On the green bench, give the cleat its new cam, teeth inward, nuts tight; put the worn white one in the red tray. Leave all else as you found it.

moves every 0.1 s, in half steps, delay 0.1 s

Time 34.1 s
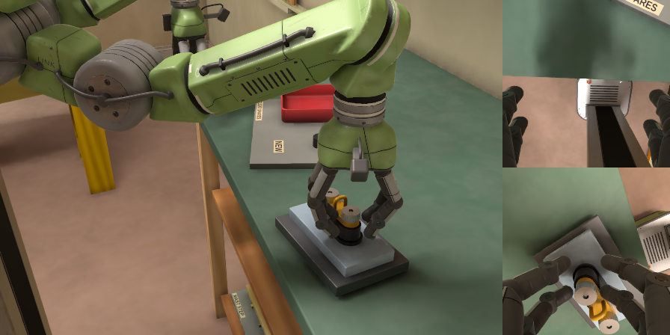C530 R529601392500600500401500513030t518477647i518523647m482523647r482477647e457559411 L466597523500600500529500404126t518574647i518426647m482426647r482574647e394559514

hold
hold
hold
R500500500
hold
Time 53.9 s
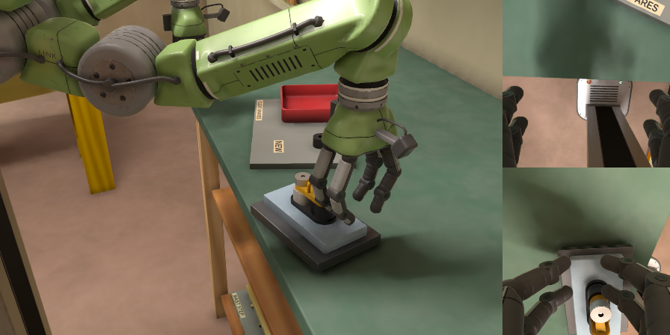C530 R533601398500600500413500450030t518477647i518523647m482524647r482477647e458555412 L466598524500600500529500404126t518574647i518426647m482426647r482574647e394559514

R449496509
R461496544
R499498549
R534500531
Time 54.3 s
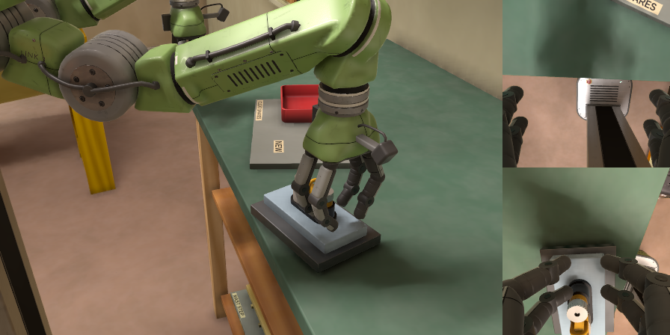C530 R525601401501600500413501450030t518477647i518523647m482524647r482477647e452556415 L465597523500600500529500404126t518574647i518426647m482426647r482574647e394559514

R546500492
R537500460
R507498464
R478496485
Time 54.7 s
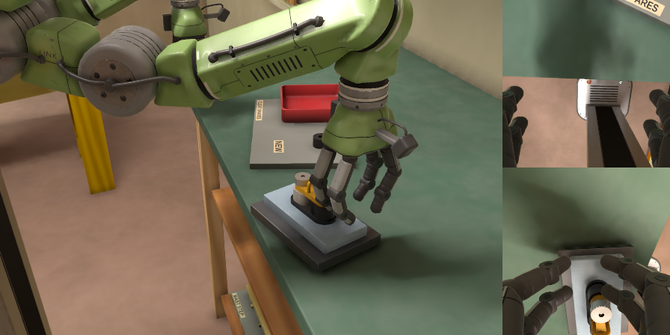C530 R533601398500600500413500450030t518477647i518523647m482524647r482477647e459555413 L467598524500600500529500404126t518574647i518426647m482426647r482574647e394559514

R471496506
R479496515
R489498513
hold
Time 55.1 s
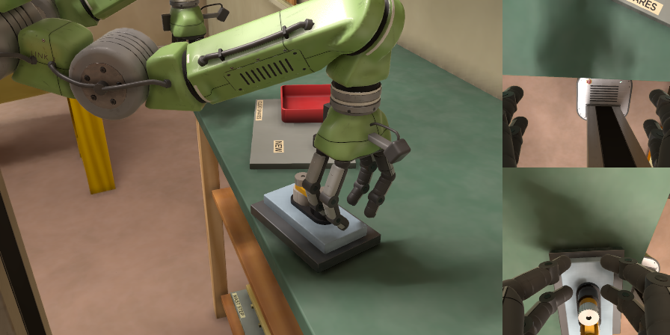C530 R529601400500600500413500450030t518477647i518523647m482524647r482477647e455556414 L465597524500600500529500404126t518574647i518426647m482426647r482574647e394559513

hold
hold
hold
hold
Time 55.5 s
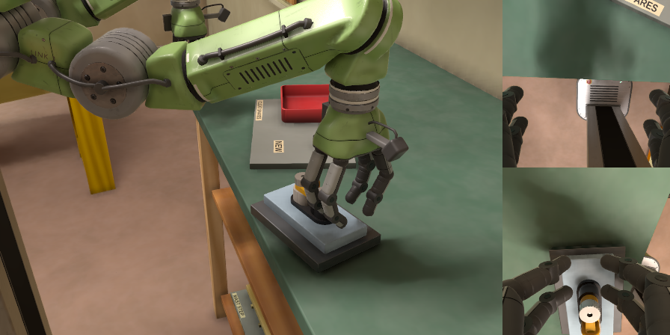C530 R529601400500600500413500450030t518477647i518523647m482524647r482477647e455556414 L466598524500600500529500404126t518574647i518426647m482426647r482574647e394559514

R486498515500498500500
R478498529500496500500
R475498536
R475498536
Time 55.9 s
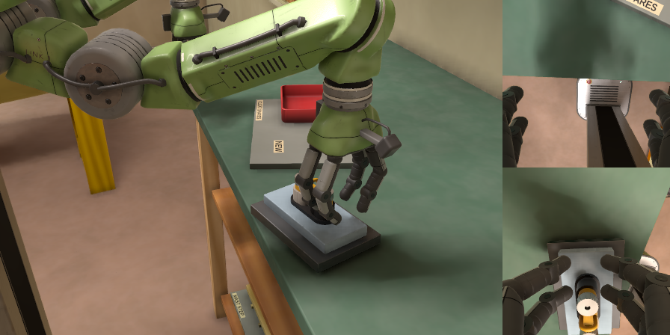C530 R526601405500600500414500448030t518477647i518523647m482524647r482477647e451556416 L466597524500600500529500404126t518574647i518426647m482426647r482574647e394559514

R476500537
R477500536
R478500534
R481500527
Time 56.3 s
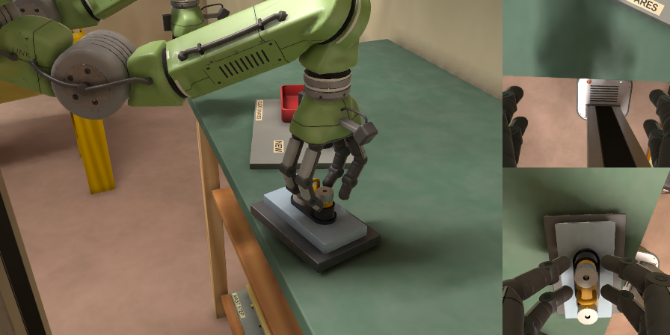C530 R522601412500600500414500449030t518477647i518523647m482524647r482477647e446557418 L466597524500600500529500404126t518574647i518426647m482426647r482574647e394559514

R489500516
hold
hold
R497498499
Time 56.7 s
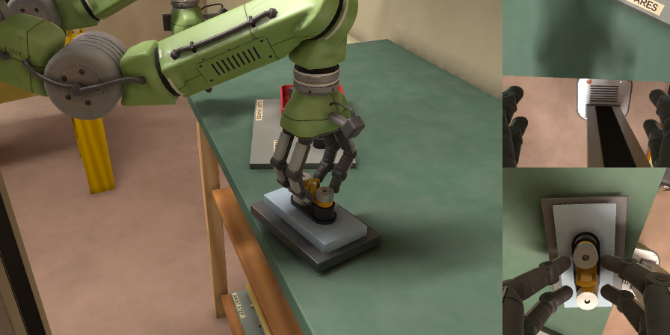C530 R520601415500600500414500448030t518477647i518523647m482524647r482477647e445558418 L466597524500600500529500404126t518574647i518426647m482426647r482574647e394559514

Rt500503500i500496500m500497500r500503500
Rt500506500i500494500m500494500r500505500
Rr500505500
Rt500504500i500496500m500495500r500505500
Rt500507498i500490497m500490497r500510497
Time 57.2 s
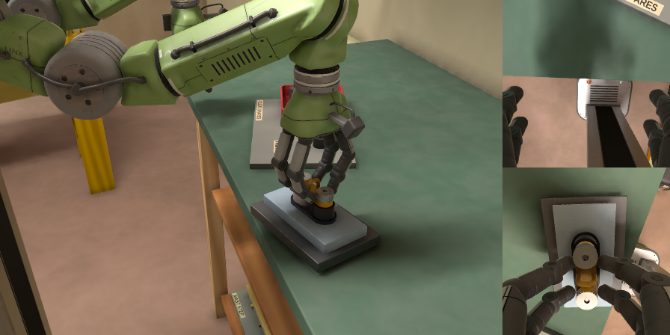C530 R520601415500600500414500448020t518482647i518518647m482519647r482481647e445558418 L466597524500600500529500404126t518574647i518426647m482426647r482574647e394559514

Rt500513495i500481492m500482493r500518493
Rt500501500i500499500m500499500r500501500
Ri500501500
Rr500500501
hold
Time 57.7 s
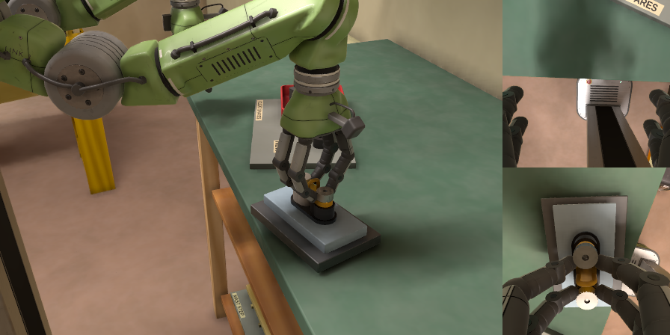C530 R520601415500600500414500448018t518483647i518517647m482518647r482483647e445558418 L466597524500600500529500404126t518574647i518426647m482426647r482574647e394559514

Rm500498499
Rt500501499
Rm500497499
R499500498i500499500r500502499
Rt500502499
R500500500
Ri500498500m500496499
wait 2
R505500488499506498500i500497499m500495499
R510500478499512498500
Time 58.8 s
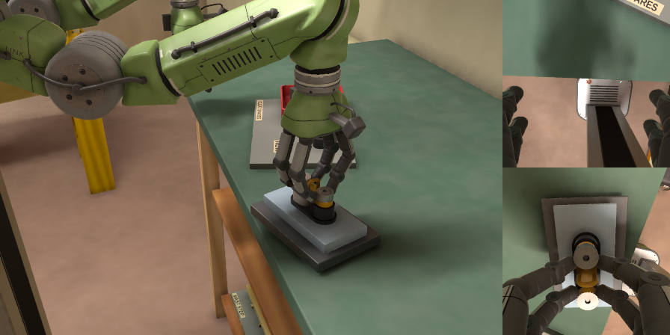C530 R520601414500600500414500449018t518483646i518517647m482518647r482484646e446558418 L466597524500600500529500404126t518574647i518426647m482426647r482574647e394559514

R513500471500514500500t501502500
R513500471502516499500t501503500r500502500
R513500471500516500500
R513500471500516500500m500495498
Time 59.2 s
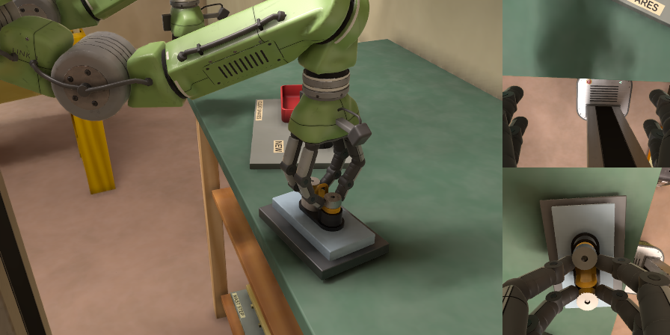C530 R523601409500600501408500460018t519483647i518516647m482517647r482483647e449558417 L466597524500600500529500404126t518574647i518426647m482426647r482574647e394559514

R513500471499516498500t500504499
R512500472499516498500
R512500472500516500500m500494498
R512500472500516500500
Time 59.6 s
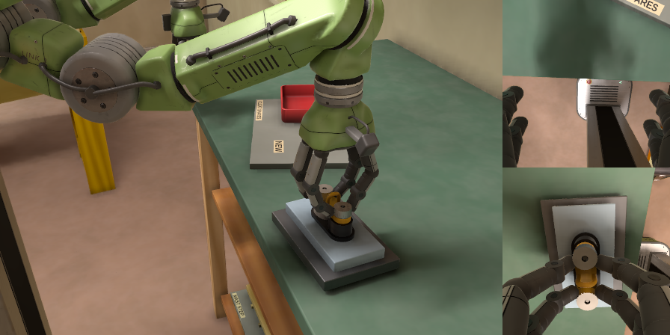C530 R526601404501600500405501470017t518483647i518516647m482517647r482484647e453558415 L466597524500600500529500404126t518574647i518426647m482426647r482574647e394559514

R512500472500514500500
R509500476500514500500t500504498r500502499
R505500485
R500500493
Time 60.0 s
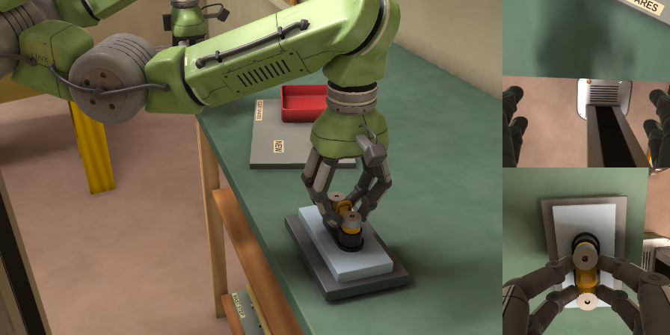C530 R529601399500600501402500480017t518483647i518517647m482517647r482484647e456557413 L466597524500600500529500404126t518574647i518426647m482426647r482574647e394559514

Rt501504499
Rm500493498
Rt501501499i500501499m500497498r500498499
Rt500496499i500505499m500501499r500494500
Rt500495499i500506499m500503499r500493500
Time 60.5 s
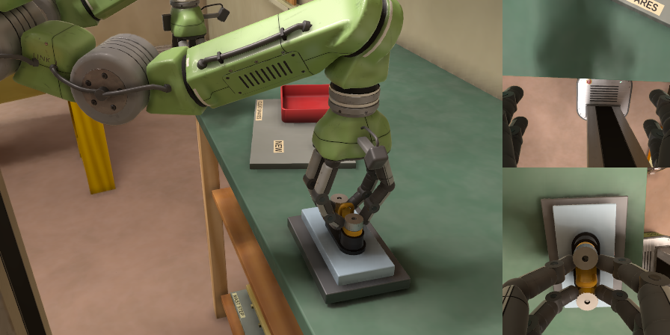C530 R529601398500600501402500480021t519481646i518519646m482518646r482481646e456557413 L466597524500600500529500404126t518574647i518426647m482426647r482574647e394559514

Rt500495499i500506500m500504499
Rt500497500m500504500
Rt500498501m500504501r500499500
Ri500500501
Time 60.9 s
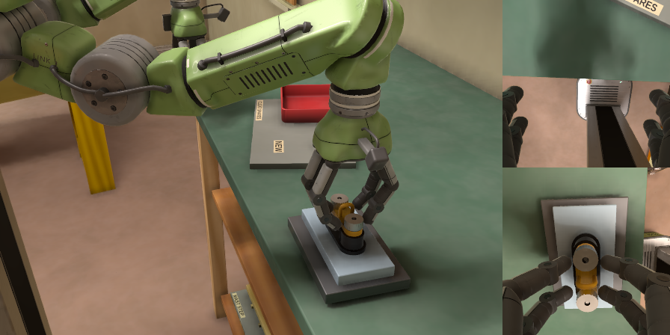C530 R529601398500600501402500480031t519477647i518523647m482523646r482476646e456557413 L466597524500600500529500404126t518574647i518426647m482426647r482574647e394559514

hold
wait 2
R502498480
R506496459
R509496453498498501500
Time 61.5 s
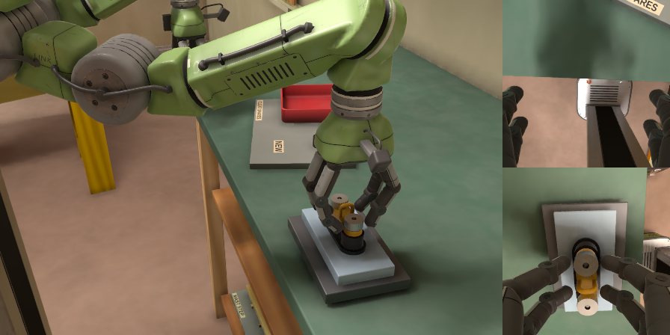C530 R530601394500600501402500480030t519477647i518523647m482523646r482476646e457557411 L466597524500600500529500404126t518574647i518426647m482426647r482574647e394559514

R508498458
R504498475499498498500
hold
hold
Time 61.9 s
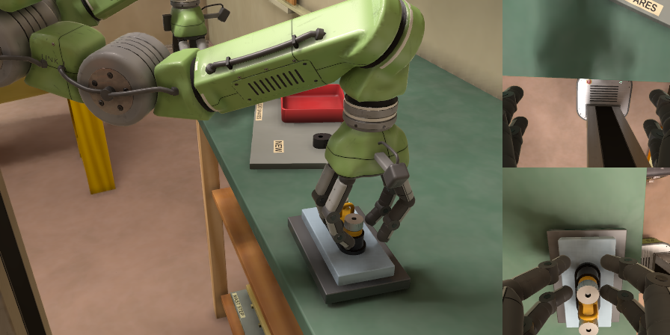C530 R532601388500600500402500478030t519477647i518523647m482523646r482476646e459556409 L466597523500600500529500404126t518574647i518426647m482426647r482574647e394559514

hold
hold
hold
R498498501
hold
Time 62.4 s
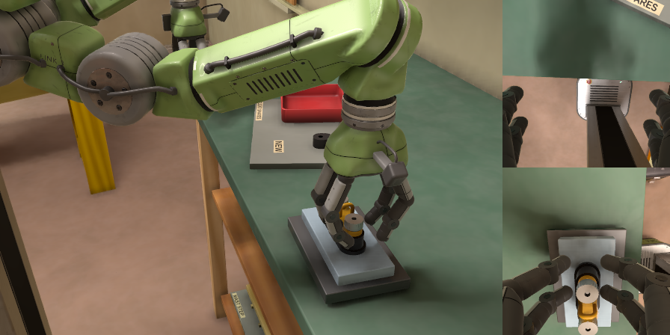C530 R531601388501600500402500478030t519477647i518523647m482523646r482476646e459556409 L466597524500600500529500404126t518574647i518426647m482426647r482574647e394559514

hold
R500498516500502500500
R504498523501502502500
R509498492
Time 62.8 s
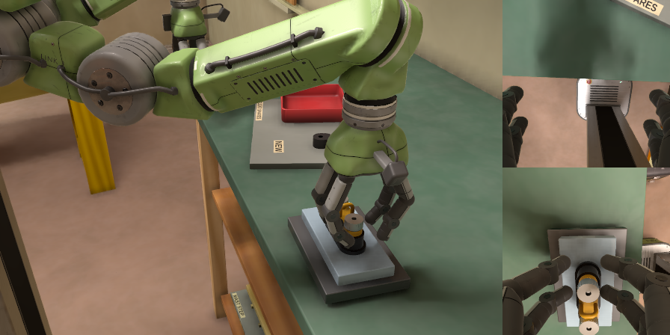C530 R532601390500600500402500479030t519477647i518523647m482523646r482476646e460556410 L466597524500600500529500404126t518574647i518426647m482426647r482574647e394559514

R509498455
R491498457
R474498483
R471498522
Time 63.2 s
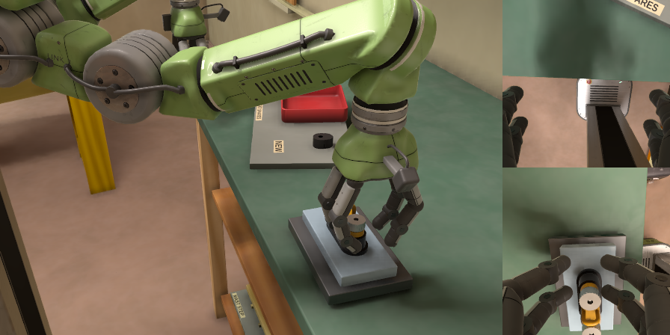C530 R532601384499600501402500479030t519477647i518523647m482524647r482476646e460555408 L466597524500600500529500404126t518574647i518426647m482426647r482574647e394559514

R481498551
R502498547r500503500
R521498520
R525498479500500500500
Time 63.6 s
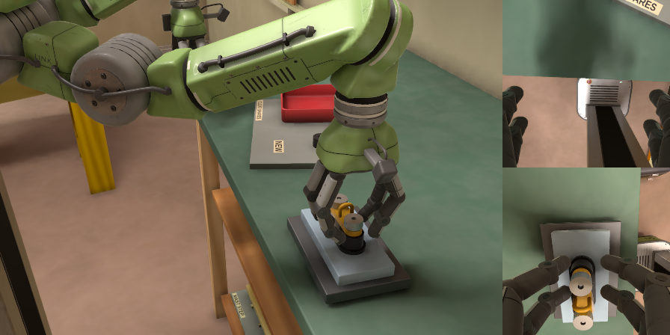C530 R531600391500600500402500479030t519477647i518523647m482523647r482476647e459556410 L466597524500600500529500404126t518574647i518426647m482426647r482574647e394559513

R514500448
R492500454
R473498481
R470498524
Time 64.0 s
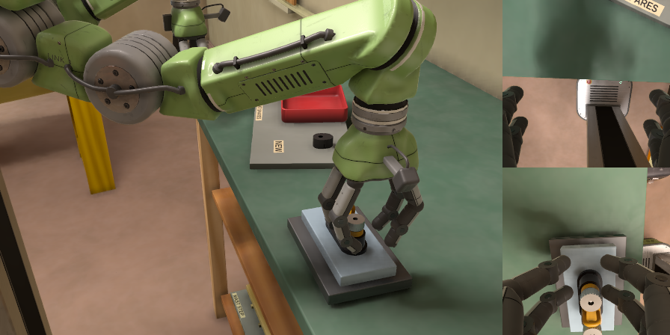C530 R532601384500600501402500479030t519477647i518523647m482524647r482477647e460555408 L466597523500600500529500404126t518574647i518426647m482426647r482574647e393559514

R479496552
R496498541r500502499
R511498510
R514498487
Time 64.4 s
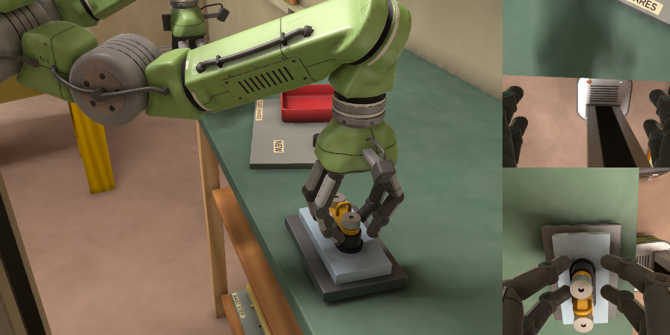C530 R530600390500600500402500479030t519477647i518523647m482523647r482477647e458556410 L466597524500600500529500404126t518574647i518426647m482426647r482574647e394559514

R507502480
R501500486
hold
hold
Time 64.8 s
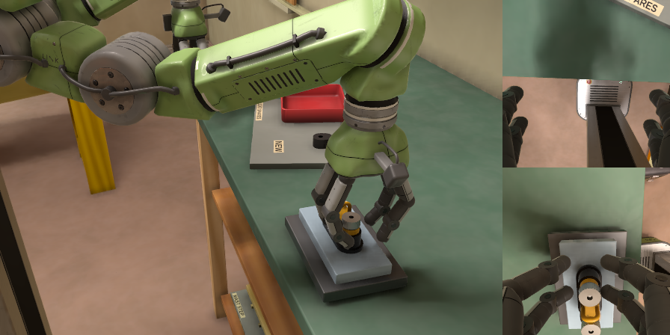C530 R531601387500600500402500479030t519477647i518523647m482523647r482477646e460556409 L466597523500600500529500404126t518574647i518426647m482426647r482574647e393559514

hold
hold
hold
R498498517
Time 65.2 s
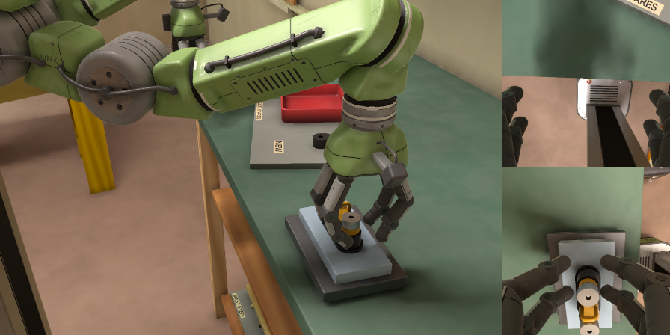C530 R531600388500600500402500479030t519477647i518523647m482523647r482477646e460556409 L466597524500600500529500404126t518574647i518426647m482426647r482574647e394559514

R500498528499498498500
R503498498
R505498465
R493498465
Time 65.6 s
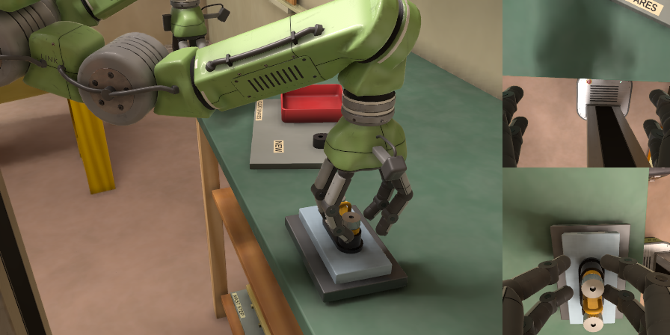C530 R532600388500600500402500478030t519477647i518523647m482524647r482477646e460556409 L466597524500600500529500404126t518574647i518426647m482426647r482574647e394559514

R480500486
R477500520
R483498547500500500500
R499496542
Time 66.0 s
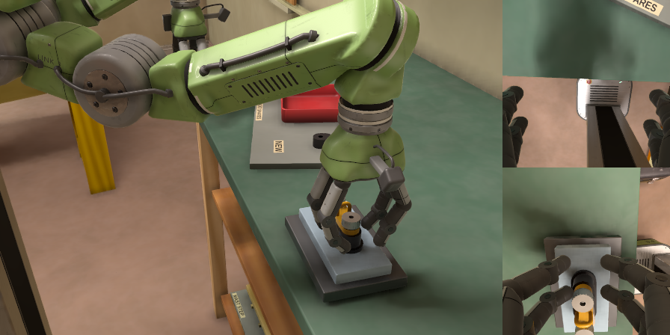C530 R529601390501600500402501478030t519477647i518523647m482523647r482476647e457557411 L466597523500600500529500404126t518574647i518426647m482426647r482574647e394559514

R516496516
R520498479
R514500452
R495500459
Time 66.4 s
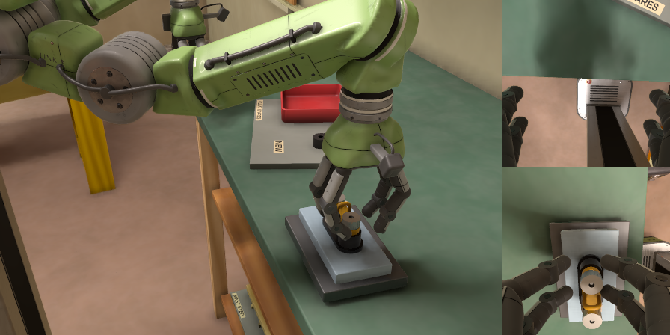C530 R532600389500600500402500478030t519477647i518523647m482525647r482477646e461556409 L466598524500600500529500404126t518574647i518426647m482426647r482574647e394559514

R476500484
R474498522
R482496548
R502496543
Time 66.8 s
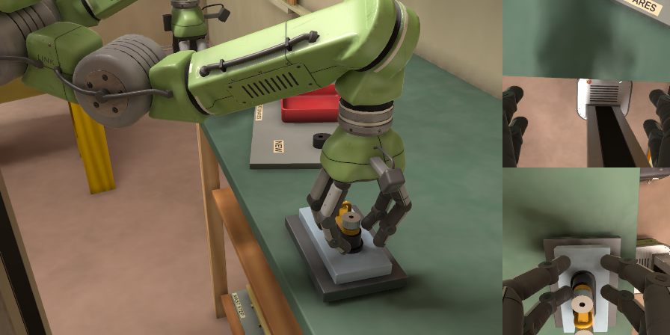C530 R529600388501600500402501478030t519477647i518523647m482523647r482476647e456557410 L466597523500600500529500404126t518574647i518426647m482426647r482574647e393559513

R517498518
R520500479
R513500451
R495500459
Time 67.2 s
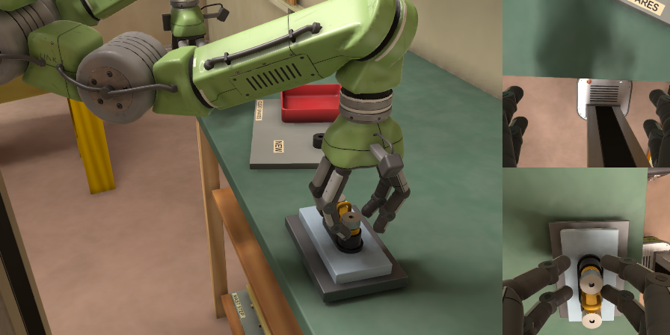C530 R532600389500600500402500478030t519477647i518523647m482524647r482477646e461556409 L466598524500600500529500404126t518574647i518426647m482426647r482574647e394559514

R478498483
R474496522
R481496551
R500498544
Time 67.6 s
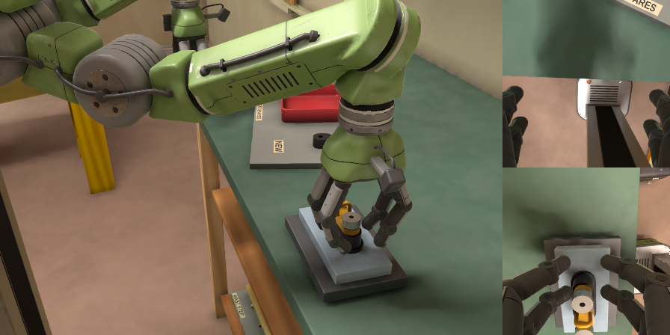C530 R529600388501600500402501478030t519477647i518523647m482523647r482475647e456557410 L466597523500600500529500404126t518574647i518426647m482426647r482574647e393559513

R518498515
R522500478
R514500452
R499500466
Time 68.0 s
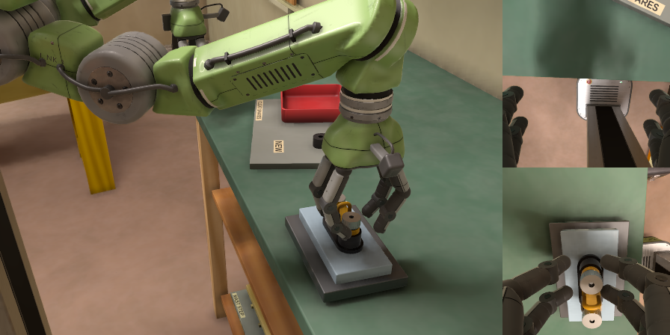C530 R532600389500600500402500478030t519477647i518523647m482525647r482477646e461556409 L466598524500600500529500404126t518574647i518426647m482426647r482574647e394559514

R487500494
R485498514
R489498520
hold
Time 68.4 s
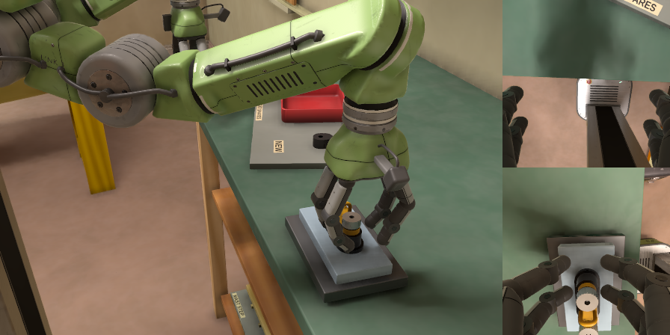C530 R531600387500600500402500478030t519477647i518523647m482523647r482477646e459556409 L466597523500600500529500404126t518574647i518426647m482426647r482574647e393559513

hold
hold
hold
hold
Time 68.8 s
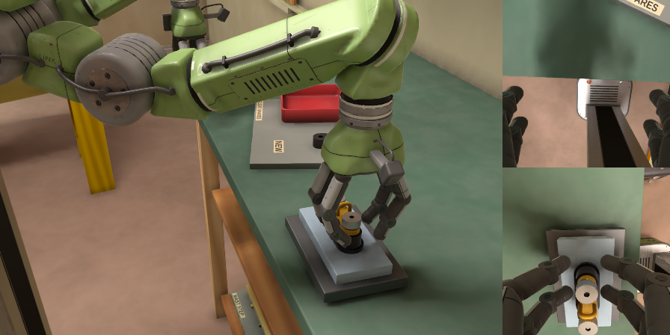C530 R531601388500600500402500478030t519477647i518523647m482523647r482477646e459556410 L466597524500600500529500404126t518574647i518426647m482426647r482574647e394559514

hold
hold
R497496502
hold
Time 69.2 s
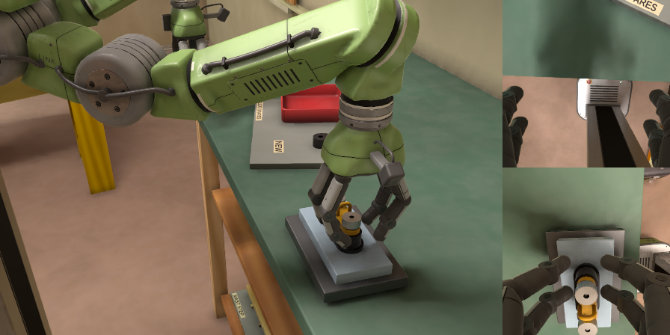C530 R530601388500600500402500478030t519477647i518523647m482523647r482477646e458556410 L466597524500600500529500404126t518574647i518426647m482426647r482574647e394559514

hold
hold
R500498512
R503498521
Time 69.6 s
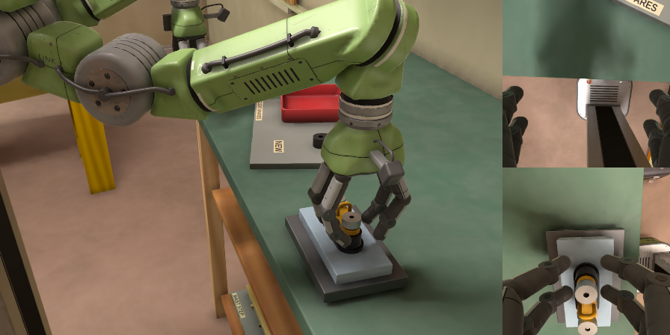C530 R531600390500600500402500478030t519477647i518523647m482523647r482477646e458556410 L466597523500600500529500404126t518574647i518426647m482426647r482574647e394559514

R503498505
R502496483
R507498473
R511500471
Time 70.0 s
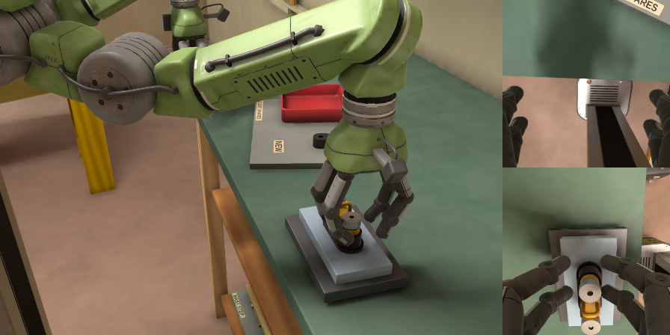C530 R532600387500600500402500478030t519477647i518523647m482524647r482477646e460556409 L466597524500600500529500404126t518574647i518426647m482426647r482574647e394559514

R491498477
R470498492
R475498512
R491496528
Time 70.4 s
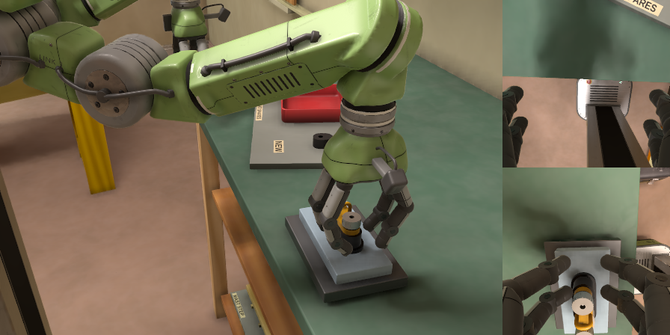C530 R529600386501600500402501478030t519477647i518523647m482523647r482476647e458556409 L466597523500600500529500404126t518574647i518426647m482426647r482574647e394559513

R492498535
R487498533
R506498522r500502500
R527498510
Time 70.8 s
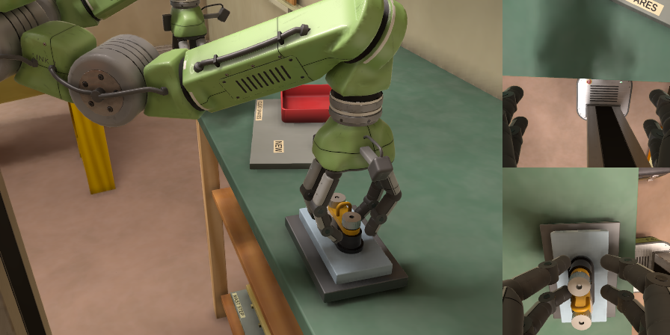C530 R529600391500600500402500478030t519477647i518523647m482523647r482477647e457557411 L466597524500600500529500404126t518574647i518426647m482426647r482574647e394559514

R520498491
R503498473
R501500467
R507498468
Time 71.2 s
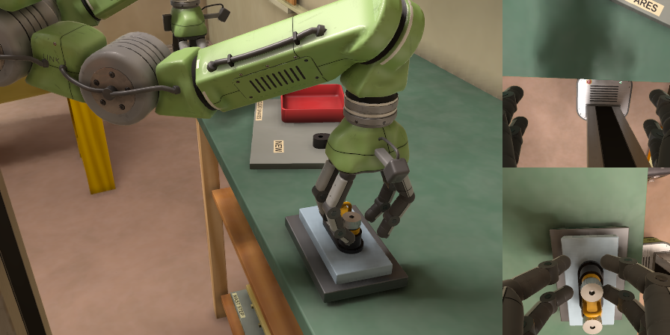C530 R533600386500600500402500478030t519477647i518523647m482524647r482477647e460556409 L466597524500600500529500404126t518574647i518426647m482426647r482574647e394559514

R490498478
R470498492
R475498512
R491498528
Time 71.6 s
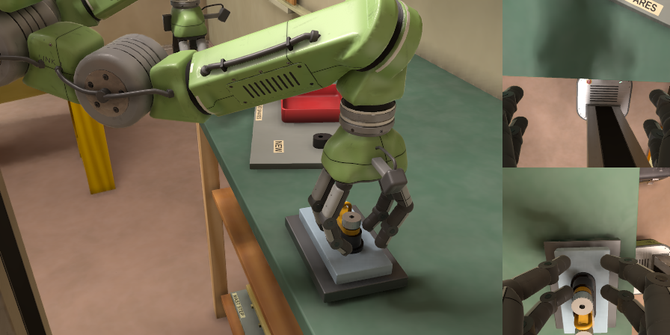C530 R529600386501600500402501478030t519477647i518523647m482523647r482476647e458556409 L466597523500600500529500404126t518574647i518426647m482426647r482574647e394559514

R492498535
R487500533
R496500516r500502499
R512500500
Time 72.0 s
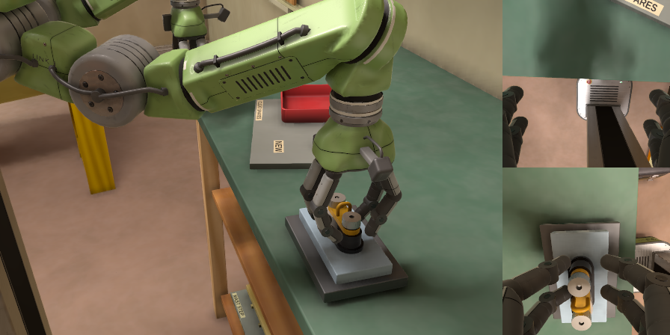C530 R528600391500600500402500478030t519477647i518523647m482523647r482477647e456557411 L466597524500600500529500404126t518574647i518426647m482426647r482574647e394559514

R514500487
R508500482
R502498487
hold
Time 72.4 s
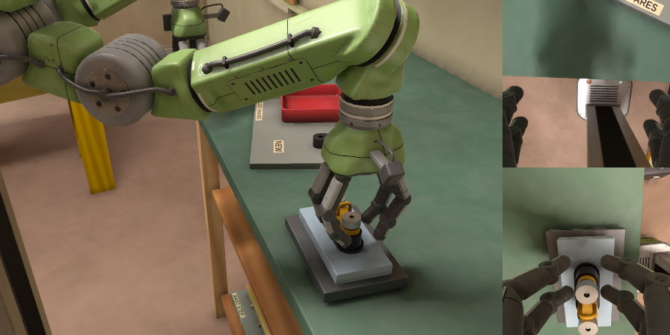C530 R531601388500600500402500478030t519477647i518523647m482523647r482477646e459556409 L466597523500600500529500404126t518574647i518426647m482426647r482574647e394559514

hold
hold
R493496516500498500500
R494496529
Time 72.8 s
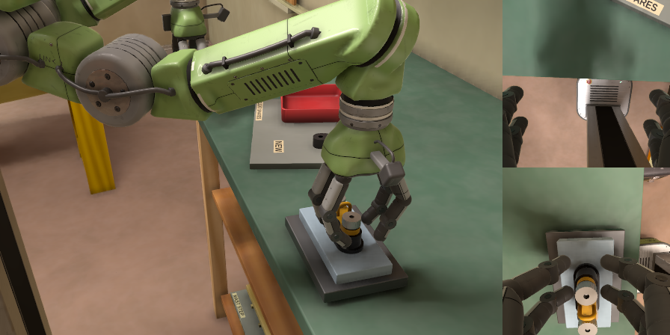C530 R530600389500600500403500478030t519477647i518523647m482523647r482477646e458556410 L466597524500600500529500404126t518574647i518426647m482426647r482574647e394559514

R501496522
R509496507
R513498474
R510498450
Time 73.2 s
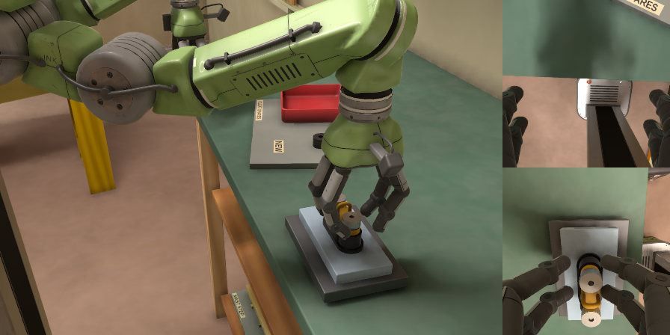C530 R532600390500600500403500477030t519477647i518523647m482524647r482477646e460556410 L466597524500600500529500404126t518574647i518426647m482426647r482574647e394559514

R492500458
R475498485
R472498523
R481498551
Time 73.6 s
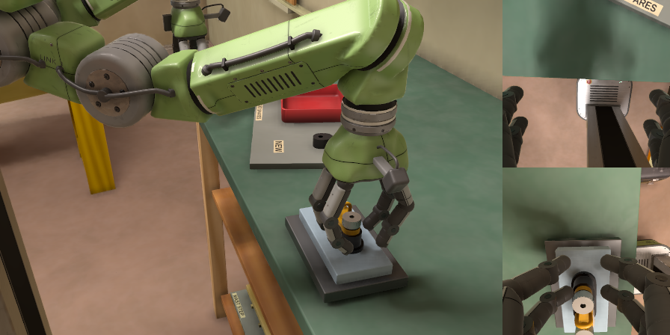C530 R529600386500600500403500478030t519477647i518523647m482523647r482475647e457556409 L466597523500600500529500404126t518574647i518426647m482426647r482574647e394559514

R501498546
R520496518
R525498479
R516500451
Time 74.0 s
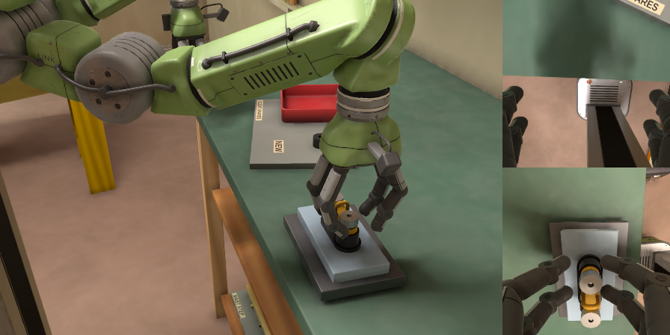C530 R532600390500600500403500477030t519477647i518523647m482525647r482477646e460556410 L466598524500600500529500404126t518574647i518426647m482426647r482574647e394559514

R493500456
R474500483
R471498522
R480496549
